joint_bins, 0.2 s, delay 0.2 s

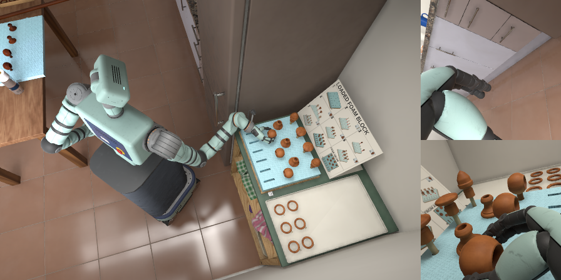R joints 18 12 18 96 -25 -95 165, 466 -545 927, 68 -57 -45, -65 -76 -2, 44, tips 14 10 105, 22 66 105, 5 67 106. L joints -57 17 0 109 6 0 -6, 82 384 692, 17 29 -94, -98 8 -16, 81, tips 13 10 103, 18 -89 104, 3 -90 105. Torso joints 286. Base. Camera -207 -668 2216, 33 26 -91, 57 -82 -3

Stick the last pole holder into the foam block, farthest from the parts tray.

128 128 128 128 128 128 128 177 128 123 127 128 132 128 128 132 128 128 128 128 128 128 128 128 255 128 128 128 128 128 128 128 128 128 128 128 128 128
